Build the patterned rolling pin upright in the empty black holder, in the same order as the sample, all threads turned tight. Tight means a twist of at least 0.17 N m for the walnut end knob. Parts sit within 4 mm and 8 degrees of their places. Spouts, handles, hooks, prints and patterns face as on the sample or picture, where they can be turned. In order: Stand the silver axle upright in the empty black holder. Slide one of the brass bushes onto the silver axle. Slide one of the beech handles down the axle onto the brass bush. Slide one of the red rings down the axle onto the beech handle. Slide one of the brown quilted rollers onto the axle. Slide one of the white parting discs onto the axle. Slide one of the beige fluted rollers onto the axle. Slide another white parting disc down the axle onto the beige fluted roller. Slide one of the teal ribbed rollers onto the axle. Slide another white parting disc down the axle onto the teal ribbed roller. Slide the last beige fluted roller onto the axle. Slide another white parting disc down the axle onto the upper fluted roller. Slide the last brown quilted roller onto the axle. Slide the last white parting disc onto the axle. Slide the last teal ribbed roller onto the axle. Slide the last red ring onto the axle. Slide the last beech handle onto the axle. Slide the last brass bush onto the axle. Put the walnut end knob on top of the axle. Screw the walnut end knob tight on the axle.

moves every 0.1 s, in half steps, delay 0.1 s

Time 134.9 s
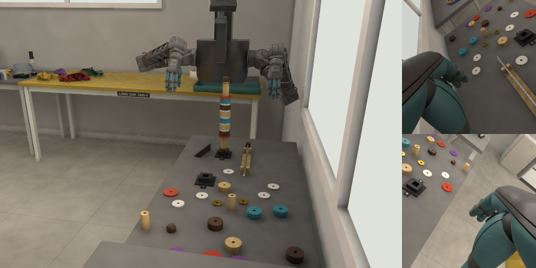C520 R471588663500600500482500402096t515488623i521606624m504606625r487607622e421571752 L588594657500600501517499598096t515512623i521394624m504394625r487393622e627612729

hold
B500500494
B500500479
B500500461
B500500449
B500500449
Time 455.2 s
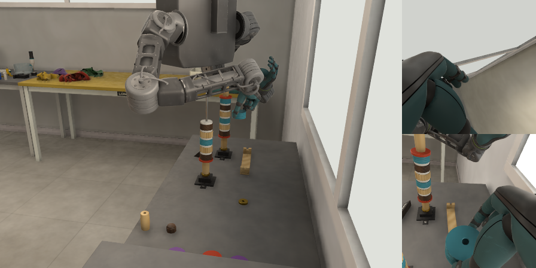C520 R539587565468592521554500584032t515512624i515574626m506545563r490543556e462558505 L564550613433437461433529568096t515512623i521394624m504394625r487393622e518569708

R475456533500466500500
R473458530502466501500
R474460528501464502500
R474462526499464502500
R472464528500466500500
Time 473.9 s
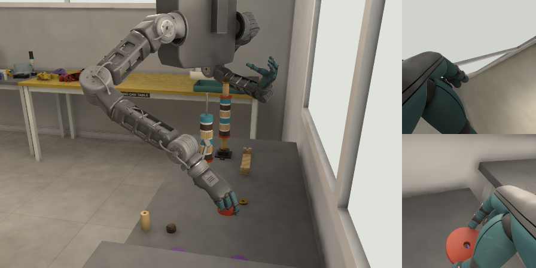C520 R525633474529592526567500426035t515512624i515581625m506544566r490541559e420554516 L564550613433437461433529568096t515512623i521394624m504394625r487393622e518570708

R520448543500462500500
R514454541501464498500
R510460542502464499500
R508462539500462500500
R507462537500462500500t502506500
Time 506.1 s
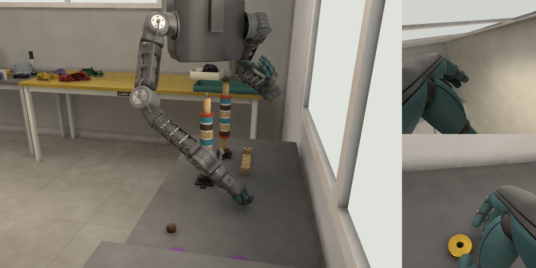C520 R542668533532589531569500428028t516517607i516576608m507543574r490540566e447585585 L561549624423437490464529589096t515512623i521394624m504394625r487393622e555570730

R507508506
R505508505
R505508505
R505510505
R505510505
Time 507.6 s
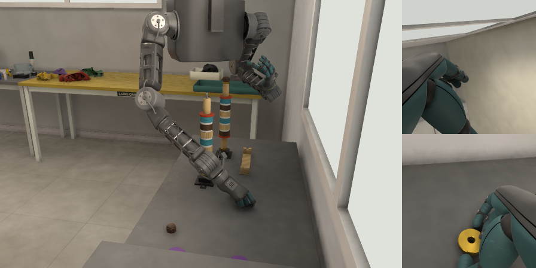C520 R545673536532589531569500428028t516517607i516576607m507543574r490540566e452586586 L561549624423437490464529589096t515512623i521394624m504394625r487393622e555570730

R500500500
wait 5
Rt500505500i500495500
hold
R500502500t501505500i501495500
Ri501495500
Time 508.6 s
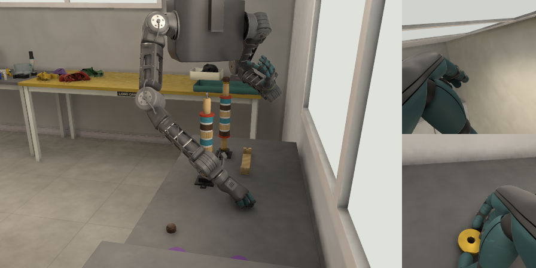C520 R545673535532589531569500428022t516521606i517572608m507543574r490540566e452586586 L561549624423437490464529589096t515512623i521394624m504394625r487393622e555570730

Rt500502500i500495500
Rt500502500i501495500
R502502501t499499500i500499500
Rt499502499i500498499m500500497r500500498
Rr500500497
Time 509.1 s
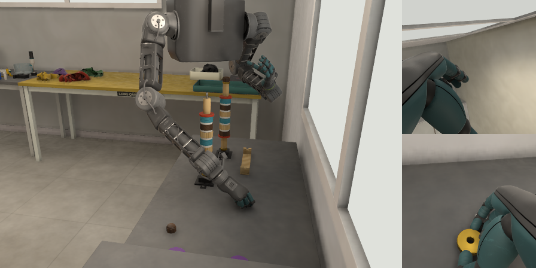C520 R545673535532589531569500428019t517521606i517568608m507543574r490540566e452586586 L561550624423437490464529589096t515512623i521394624m504394625r487393622e555570730

Rt500505499i501496499m500500497
Rm500500497r500500497
Ri501495499m500500497r500500497
Rm500500497
Rm500500497r500500497
hold
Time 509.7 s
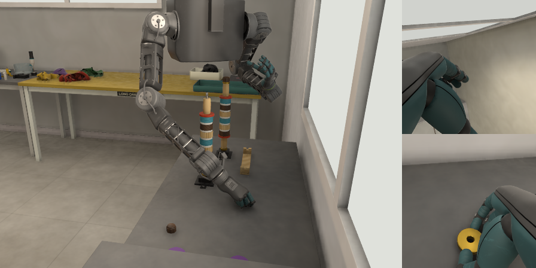C520 R545673535532589531569500428018t517523607i517569608m507543567r490540560e452586586 L561550624423437490464529589096t515512623i521394624m504394625r487393622e555570730

Rm500500497r500501498
hold
hold
Rm500501499r500501499
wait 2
R498482501
R495458503498496499500
R490430506498488499500t499501499i500496498m500500501
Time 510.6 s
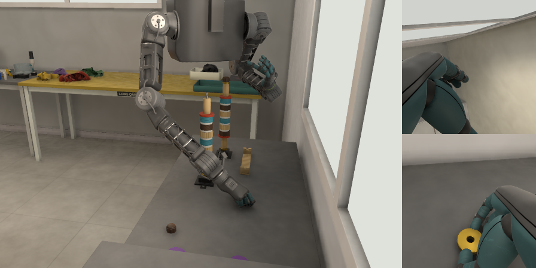C520 R545670536532589531570500428018t517523607i517569608m507544564r490542557e448585586 L562550624423437490464529589096t515512623i521394624m504394625r487393622e555570730

R482412512500480500500t500501499r500500501
R477406517502474501500t500502499i501495498
R472408519502470501500
R472408521500468500500r500500499
R469408523501468498500
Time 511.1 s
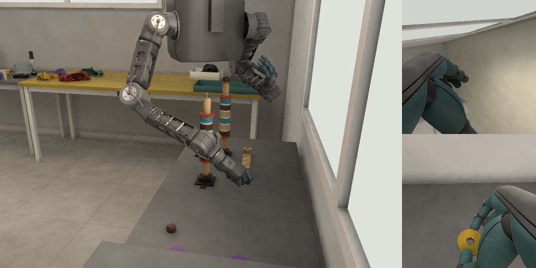C520 R539647540524590537583500445018t517523607i517568608m507544565r490542558e433579581 L561549624423437490464529589096t515512623i521394624m504394625r487393622e555570730

R469408525502470499500
R469408525502474501500
R470408525500476500500
R470408525500478500500e462462480
R469410525502478501500
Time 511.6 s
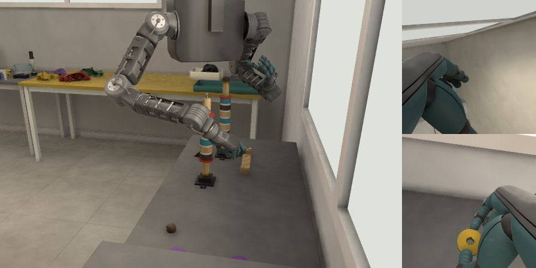C520 R530623548515590541594500467018t517523607i518568608m507544565r490542557e421570576 L561550624423437490464529589096t515512623i521394624m504394625r487393622e555570730

R469410525502478501500
R470410525502478499500
R470410527502476501500
R468410529502474501500
R467410531502474501500
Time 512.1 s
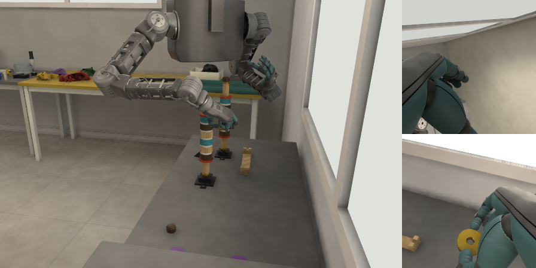C520 R522599555505590544599500487018t517523607i518568608m507544565r490542557e414561573 L561549624423437490464529589096t515512623i521394624m504394625r487393622e555570730

R467414532500474500500
R467416537500472500500
R467424545502472501500
R470434550502474501500
R477456546502484501500
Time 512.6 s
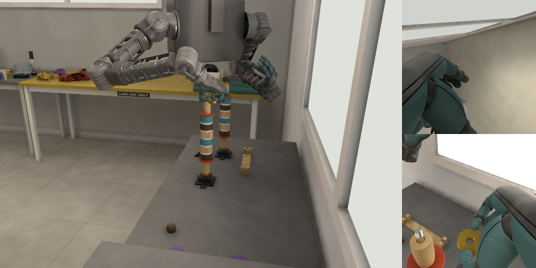C520 R512577566494590544599500512018t517523607i518568608m507544565r490542557e410554570 L561549624423437490464529589096t515512623i521394624m504394625r487393622e555570730

R487478534502492501500
R495494519
hold
hold
hold
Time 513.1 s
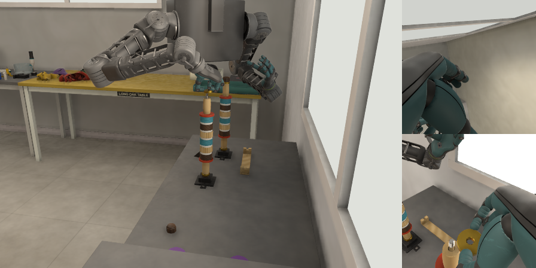C520 R510572572492589544598500518018t517523607i518568608m507544565r490542557e408553570 L561549624423437490464529589096t515512623i521394624m504394625r487393622e555570730

R499500502
R498500508499500504500
R499500510498500506500
R499500510498500506500
R499500510500500506500
R497500512
